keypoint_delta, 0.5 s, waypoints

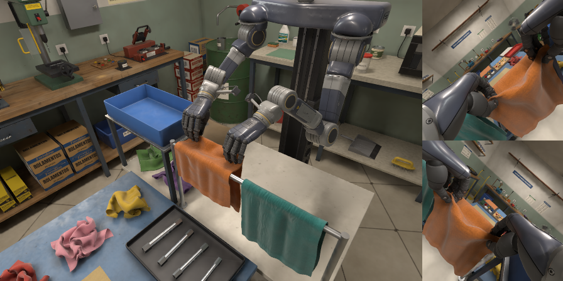R -71 497 712, -17 93 -33, -41 -37 -83, 3, tips 16 39 123, 20 57 126, 5 55 127, -13 54 121, -29 52 110. L 40 499 601, -31 93 -21, 77 37 52, 0, tips 15 -41 123, 20 -57 125, 5 -54 126, -12 -50 120, -28 -52 109. Base. Camera 845, -3 58 81, 100 5 0

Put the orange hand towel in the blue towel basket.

R500491499522519549478483461t498473501i501525500m499527498r500528500l501532499 L500500500t504477489i501513495m500510496r500500500l500500500 B500500500
